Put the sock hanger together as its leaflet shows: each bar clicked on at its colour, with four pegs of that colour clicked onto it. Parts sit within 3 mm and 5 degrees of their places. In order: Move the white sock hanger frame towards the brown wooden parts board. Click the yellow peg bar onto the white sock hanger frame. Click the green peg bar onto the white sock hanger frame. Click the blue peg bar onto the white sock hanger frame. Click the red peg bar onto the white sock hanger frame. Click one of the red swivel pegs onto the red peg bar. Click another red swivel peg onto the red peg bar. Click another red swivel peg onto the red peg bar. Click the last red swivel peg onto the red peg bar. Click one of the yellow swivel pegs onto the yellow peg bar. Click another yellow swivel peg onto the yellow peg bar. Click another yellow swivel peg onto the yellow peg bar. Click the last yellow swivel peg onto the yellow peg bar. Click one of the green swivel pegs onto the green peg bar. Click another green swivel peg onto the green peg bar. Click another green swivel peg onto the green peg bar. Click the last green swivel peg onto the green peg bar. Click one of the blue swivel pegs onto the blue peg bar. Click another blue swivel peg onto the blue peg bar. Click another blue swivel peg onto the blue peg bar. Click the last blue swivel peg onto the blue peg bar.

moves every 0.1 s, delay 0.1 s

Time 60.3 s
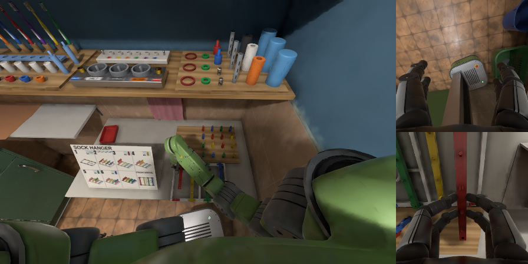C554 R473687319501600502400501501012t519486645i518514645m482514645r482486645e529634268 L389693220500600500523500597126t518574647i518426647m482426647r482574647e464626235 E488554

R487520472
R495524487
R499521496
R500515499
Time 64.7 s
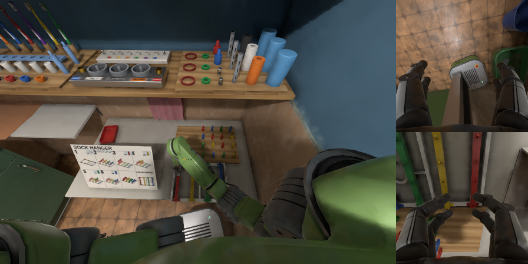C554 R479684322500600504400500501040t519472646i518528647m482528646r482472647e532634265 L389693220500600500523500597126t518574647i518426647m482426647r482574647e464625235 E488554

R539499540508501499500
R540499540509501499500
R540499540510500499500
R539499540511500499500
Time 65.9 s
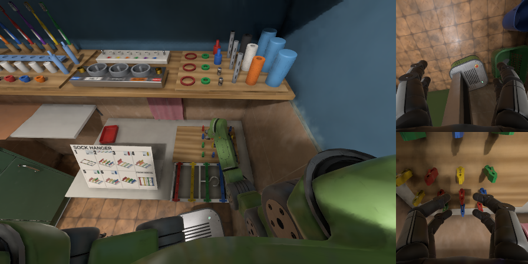C554 R527683374502592540400500504041t519472646i518529647m482529646r482471647e541636274 L389693220500600500523500597126t518574647i518426647m482426647r482574647e464625235 E488554

R537499537508501500500
R532499532506500500500
R526498526505500499500
R520498520504501499500
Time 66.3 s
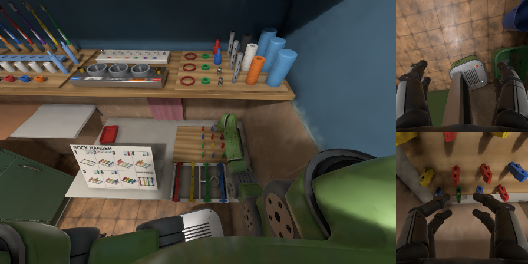C554 R541682390502587549400499505041t519472646i518529647m482529646r482471647e544634282 L389693220500600500523500597126t518574647i518426647m482426647r482574647e464625234 E488554

R515499515
R508499508502500500500
hold
hold
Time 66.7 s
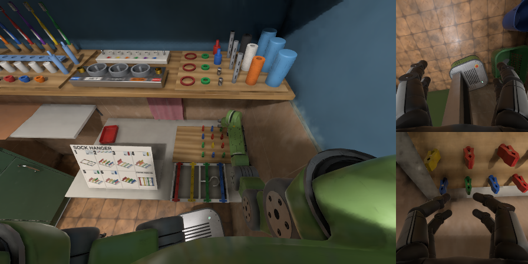C554 R548682396503586552400500505041t519472646i518529647m482529646r482471647e545633287 L389693220500600500523500597126t518574647i518426647m482426647r482574647e464625234 E488554

hold
hold
hold
R499499499
hold
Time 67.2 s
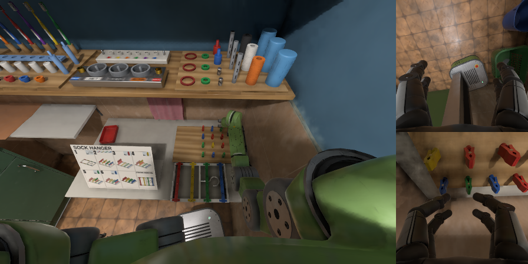C554 R548682397503585553400500505041t519472646i518529647m482529646r482471647e545633287 L389693220500600500523500597126t518574647i518426647m482426647r482574647e464625234 E488554

hold
hold
B496501500
B484503502
B469506504
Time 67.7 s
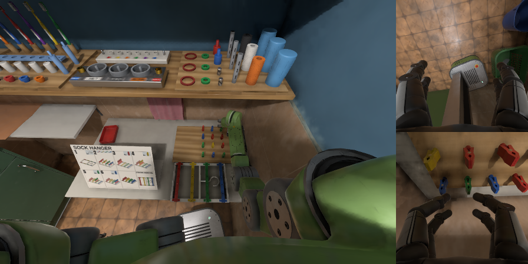C554 R548682396503585552400500505041t519472646i518529647m482529646r482471647e545633286 L389693220500600500523500597126t518574647i518426647m482426647r482574647e464625234 E488554

B456509506
B449511507
B448511507
B456509506
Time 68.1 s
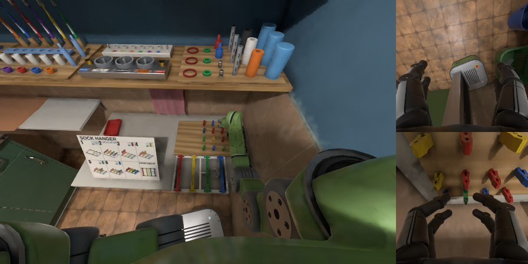C554 R548682395503585552400500505041t519472646i518529647m482529646r482471647e545633284 L389693218500600500523500597126t518574647i518426647m482426647r482574647e464625233 E488554

B470506504
B487503502
hold
R501505508
